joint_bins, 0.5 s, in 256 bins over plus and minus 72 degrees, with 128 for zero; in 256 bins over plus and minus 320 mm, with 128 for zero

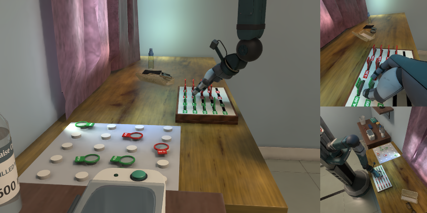R joints 10 59 123 -47 71, 559 -54 61, 52 48 -70, 46 -85 -24, 17, tips 15 25 125, 15 70 125, 7 44 72. Torso joints 714. Base. Camera 85 833 354, 54 -77 -33, -82 -58 0

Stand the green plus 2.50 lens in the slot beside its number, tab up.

127 126 131 127 128 46 128 128 128 128 128 128 128 128 129 128 128 128 128
